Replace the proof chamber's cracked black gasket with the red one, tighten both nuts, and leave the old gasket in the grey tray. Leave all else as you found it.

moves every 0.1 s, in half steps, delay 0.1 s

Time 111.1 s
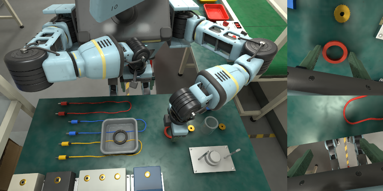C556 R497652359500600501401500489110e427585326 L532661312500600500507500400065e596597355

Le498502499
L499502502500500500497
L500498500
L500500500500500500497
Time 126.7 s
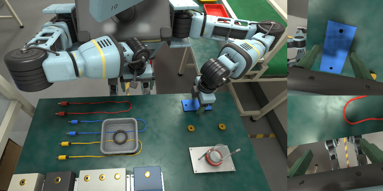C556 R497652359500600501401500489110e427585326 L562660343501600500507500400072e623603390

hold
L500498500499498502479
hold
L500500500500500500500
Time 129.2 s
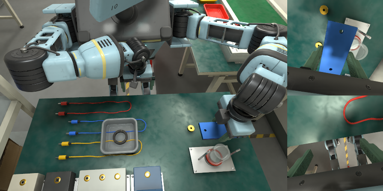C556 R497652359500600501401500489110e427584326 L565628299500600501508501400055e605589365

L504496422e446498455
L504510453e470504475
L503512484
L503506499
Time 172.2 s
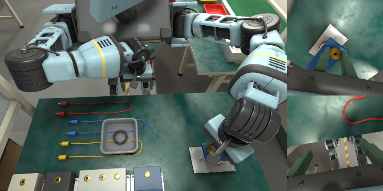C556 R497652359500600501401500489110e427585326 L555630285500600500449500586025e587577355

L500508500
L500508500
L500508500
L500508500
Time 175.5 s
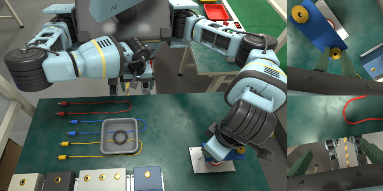C556 R496652359500600501401500489110e427585326 L554631285500600500419500441025e590590352

L501502498499610502514
L501502498498568499500
L500502500498526499500
L500500500499504502500
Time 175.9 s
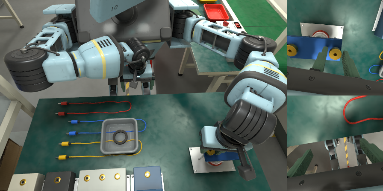C556 R497652359500600501401500489110e427585326 L554632285501600500401501511039e590592351

hold
hold
hold
L499500502500450500500
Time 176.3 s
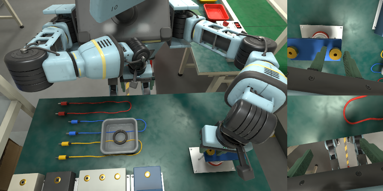C556 R497652359500600501401500489110e427585326 L554632285500600500401500513039e590592352

L500500500502400501500e499492502
L500500500502382501500
L498500499501380498500e496488500
L500500500501380498500
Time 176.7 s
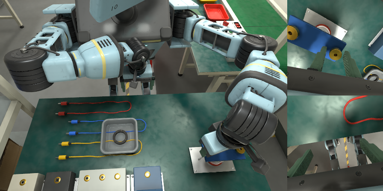C556 R497652359500600501401500489110e427585326 L554631285499600500410500457039e590591352

L500498500500380500500e499490502
L500500500502380501500
L500500500502382501500e497492501
L500500500502380501500
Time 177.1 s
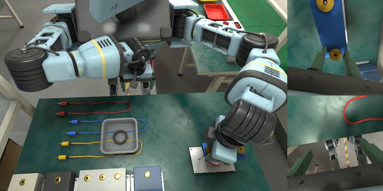C556 R497652359500600501401500489110e427584326 L554631285500600500478500402039e590589352

L500498500500380500500e500488504
L500500500500380500500
L500500500502380501500e498488504
L500500500502380501500
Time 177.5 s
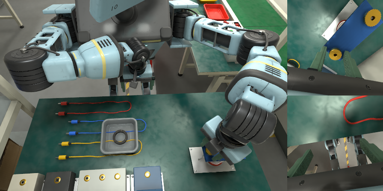C556 R497652359500600501401500489110e427585326 L554631285500600500562500422039e590587353

L500498500501380498500
L500500500503382499500e495488502
L501500498502380501500
L500500500500380500500e498488504
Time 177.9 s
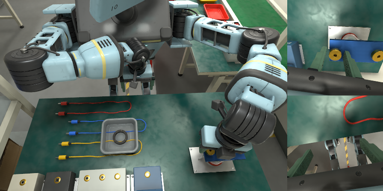C556 R497652359500600501401500489110e427585326 L554631285500600500600500500039e589585353

L500502500500380500500
L500500500500382500500e496482505
L500498500500382500500
L500498500500380500500
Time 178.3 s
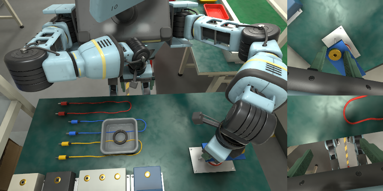C556 R497652359500600501401500489110e427585326 L554632285500600500562500578039e588582354

L500500500502380501500e495488502
L500500500502380501500
L500500500500390500461
L500500500500430500500e496486505
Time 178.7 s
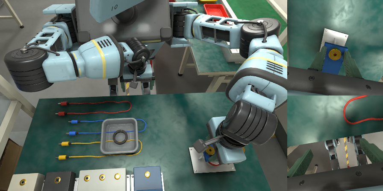C556 R497652359500600501401500489110e427585326 L554631285500600500478500598039e587579354

L500500500500474500500
hold
L500500500500508500500
L500500500500550500500
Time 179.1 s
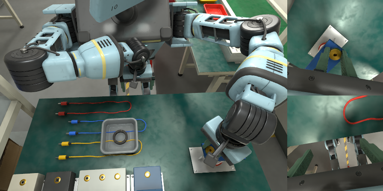C556 R497652359500600501401500489110e427585326 L554631285500600500449500586026e587577355

L500500500500596500500
L500500500500616500500e505514498
L500500500498618499500
L500500500498620499500
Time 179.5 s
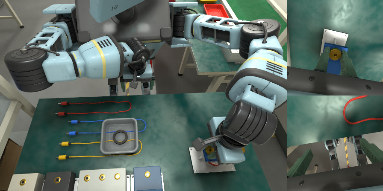C556 R497652359500600501401500489110e427585326 L554631285500600500505500600026e587580354

L500500500499620502500e505512498
L500500500499620502500
L500500500497618501500
L500500500497620501500e506510501
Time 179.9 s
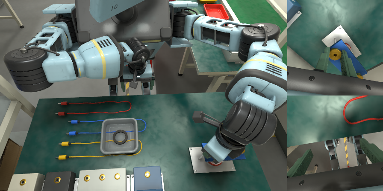C556 R496652359500600501401500489110e427585326 L554631285500600501581499559026e588583353

L499500502499622502500
L499500502500620500500
L499500502500620500500e503508499
L499500502499618502500
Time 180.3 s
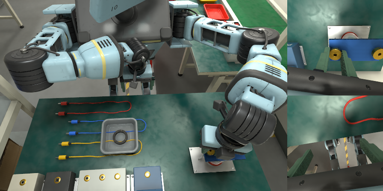C556 R497652359500600501401500489110e427585326 L554632285501600500596500473026e589586353

L500500500499620502500
L499500502500620500500e501508498
L499500502500620500500
L499500502500620500500e501508498
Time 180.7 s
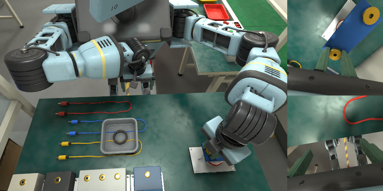C556 R497652359500600501401500489110e427585326 L554632285500600500539500408025e589588352

L499500502499620502500
L499500502499620502500e501504498
L499500502498618499500
L499500502498620499500
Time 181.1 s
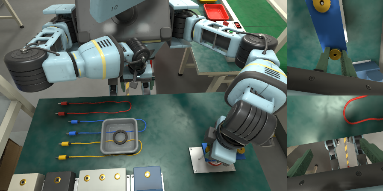C556 R497652359500600501401500489110e427585326 L554632285500600501453501412025e590589352

L499500502499620502500e503508499
L499500502499620502500
L499500502499612502514
L499500502499572502500e501502498
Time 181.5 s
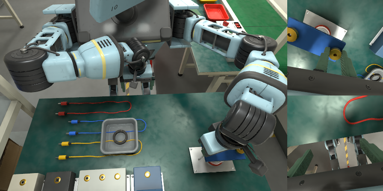C556 R497652359500600501401500489110e427585326 L554632285501600500402501481025e590591352

hold
hold
hold
L500500500500500500500
hold
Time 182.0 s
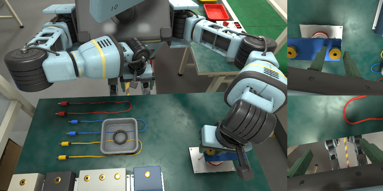C556 R497652359500600501401500489110e427585326 L554632285500600500401500513039e590591352

hold
L500500500500452500500
L500500500500404500500
L500500500502386501500e499492502
L500500500502382501500
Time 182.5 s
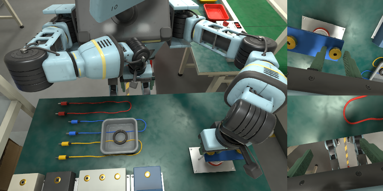C556 R497652359500600501401500489110e427585326 L554632285500600500402500479039e590592352

L500500500500380500500e496488498
L501500498500382500500
L500498500500380500500e499490502
L500500500502380501500
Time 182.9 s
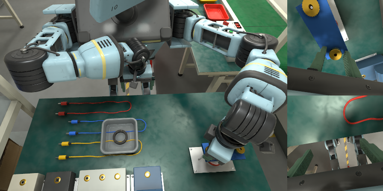C556 R496652359500600501401500489110e427585326 L554632285500600500454500411039e590590352

L500500500502380501500e497490501
L500502500502380501500
L500498500500380500500e497488501
L500500500503380499500
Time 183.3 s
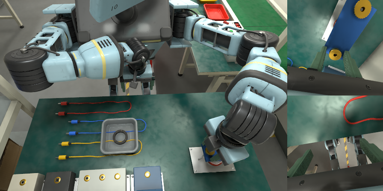C556 R497652359500600501401500489110e427585326 L554631285500600500542500409039e590588353

L500500500502380501500e496488500
L500502500500380500500
L500500500500380500500e500490504
L500500500502382501500
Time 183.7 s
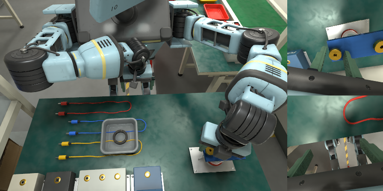C556 R496652359500600501401500489110e427585326 L554632285500600500597500476039e589586353

L500498500502380501500e496488503
L500500500502380501500
L500500500500380500500e497484505
L500500500500382500500
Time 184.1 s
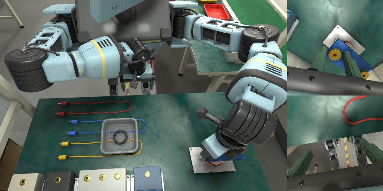C556 R496652359500600501401500489110e427585326 L554632285500600500579500561039e589583354

L500498500501382498500
L500500500502380501500e493484501
L500500500502380501500
L500500500500386500461
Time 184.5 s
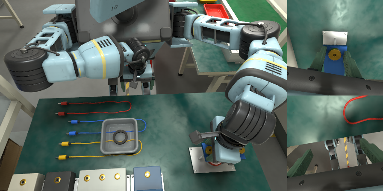C556 R497652359500600501401500489110e427585326 L554632285500600500502500600039e588580354

L501502498500426500500
L500500500500472500500
hold
L500500500500506500500
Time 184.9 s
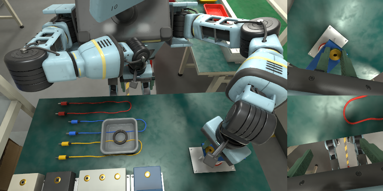C556 R497652359500600501401500489110e427585326 L554632285500600500449500586024e587579355

L500500500500546500500e501500503
L500500500500590500500
L500500500500614500500e504512497
L500500500498620499500
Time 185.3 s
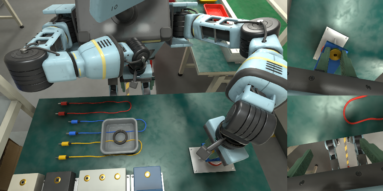C556 R496652359500600501401500489110e427585326 L554632285500600500480500598024e587580354

L500500500497620501500e507512499
L500500500497620501500
L500500500497620501500
L500500500500620500500e503510499
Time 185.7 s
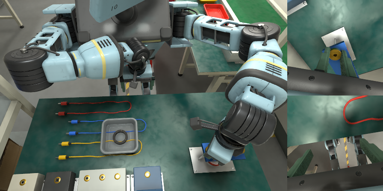C556 R496652359500600501401500489110e427585326 L554632285500600500564500577024e588583354

L500500500499620502500
L500500500499620502500e503508499
L500500500497620501500
L500500500497618501500
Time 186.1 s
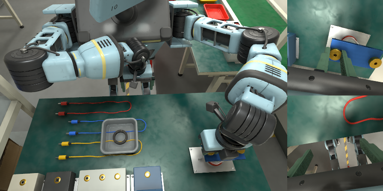C556 R496652359500600501401500489110e427585326 L554632285500600500600500497024e589585353

L500500500499620502500e504510500
L500500500500620500500
L500500500500620500500
L499500502500620500500e501508498
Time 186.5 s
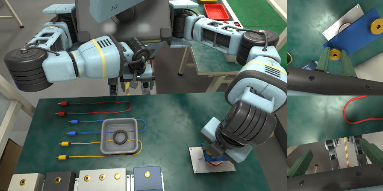C556 R497652359500600501401500489110e427584326 L554632285500600500561500420024e589587353

L499500502497618501500
L499500502497618501500e502506496
L499500502498620499500
L499500502498620499500e501504498
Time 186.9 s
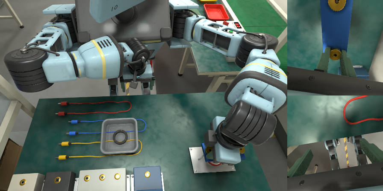C556 R497652359500600501401500489110e427585326 L554632285500600500476500403024e590589352

L499500502499620502500
L499500502499620502500
L499500502497620501500e503504499
L499500502497614501515
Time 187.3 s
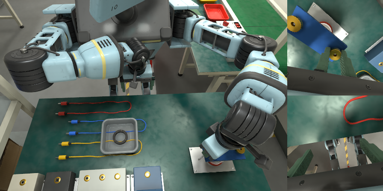C556 R496652359500600501401500489110e427585326 L554632285500600500409500458024e590591351

L499500502499576502500
L499500502500530500500
hold
L498500499500500500500
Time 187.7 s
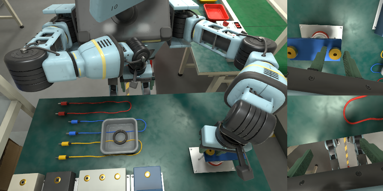C556 R497652359500600501401500489110e427585326 L554632285500600500401500513039e590592352

hold
L500500500
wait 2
L500500500500452500500
L500500500500404500500e501494503
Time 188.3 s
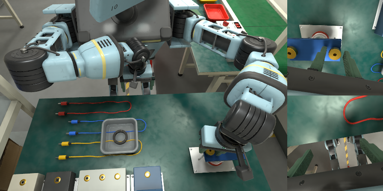C556 R497652359500600501401500489110e427585326 L554632285500600500400500509039e590592351

L500500500500386500500
L500498500502382501500e497488501
L500500500502380501500
L500500500500380500500
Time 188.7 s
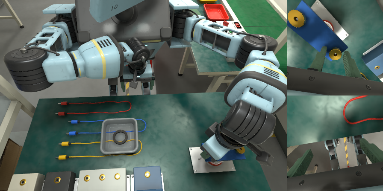C556 R497652359500600501401500489110e427585326 L554632285500600500428500431039e590591352

L500502500500380500500e499490502
L500500500502382501500
L500498500502380501500
L500500500502380501500e497488501
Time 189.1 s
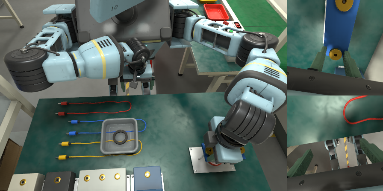C556 R496652359500600501401500489110e427585326 L554632285500600500509500400039e590589352

L500500500502380501500
L500498500500380500500
L500500500501382498500e496488503
L500500500502380501500
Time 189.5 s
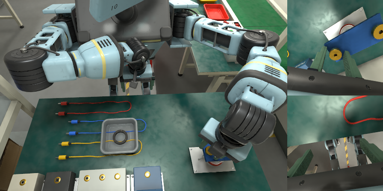C556 R497652359500600501401500489110e427585326 L554632285500600500584500445039e590587353

L500500500502380501500
L503502499502380501500e496486503
L500500500500380500500
L500498500500380500500
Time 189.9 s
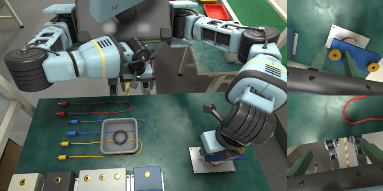C556 R497652359500600501401500489110e427585326 L554632285500600500595500531039e589585353

L500500500502380501500e498492504
L500500500502380501500
L500500500500382500500e495484502
L500500500500380500500
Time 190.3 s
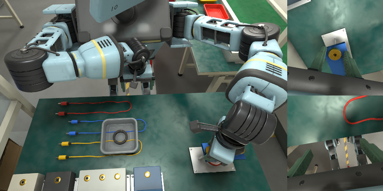C556 R497652359500600501401500489110e427585326 L554632285500600500535500594039e588582354

L500500500502380501500e494484504
L500502500502386501461
L500500500500426500500
L500498500500472500500
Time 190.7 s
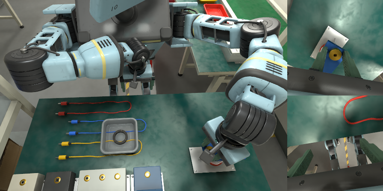C556 R496652359500600501401500489110e427585326 L554632285500600500453500588029e587579355

hold
L500500500500506500500
L500500500500546500500
L500500500500592500500e503508499
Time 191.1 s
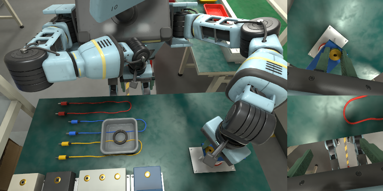C556 R497652359500600501401500489110e427585326 L554632285500600500454500589026e587579355

L500500500498614499500
L500500500498618499500
L500500500500620500500e504512497
L500500500499622502500
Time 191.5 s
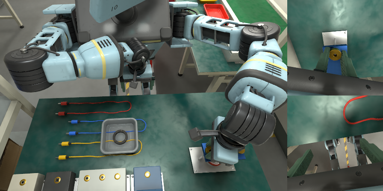C556 R497652359500600501401500489110e427585326 L554632285500600500535500594025e588582354

L500500500497620501500e505510498
L500500500497618501500
L500500500499618502500e504510500
L500498500499620502500
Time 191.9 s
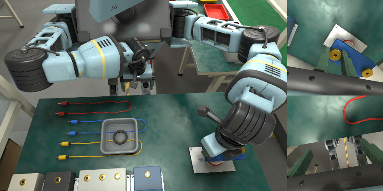C556 R496652359500600501401500489110e427585326 L554632285500600500595500531025e589584353

L500500500499620502500
L499498502499620502500e504510500
L499498502499620502500
L499498502500620500500e501508498
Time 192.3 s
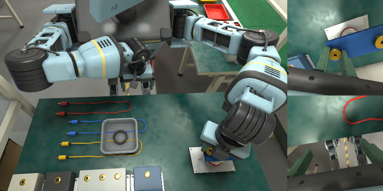C556 R497652359500600501401500489110e427585326 L554632285500600500583500445025e589587353

L499498502498620499500
L499498502498620499500e501504498
L499498502500618500500
L499500502499620502500e504506502
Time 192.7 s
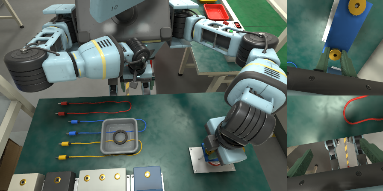C556 R497652359500600501401500489110e427585326 L554632285500600500509500400025e590589352

L499498502497620501500
L499500502498620499500
L499500502498620499500e504506502
L499500502499620502500
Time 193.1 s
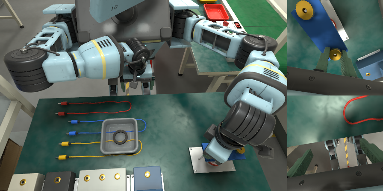C556 R497652359500600501401500489110e427585326 L554632285500600500428500431025e590591352

L499500502499620502500
L499500502499614502514e502502501
L499498502500574500500
L499498502500530500500
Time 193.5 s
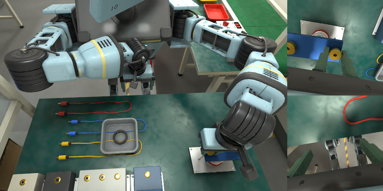C556 R497652359500600501401500489110e427585326 L554632285500600500400500507035e590592352

hold
hold
hold
L500502500500450500500
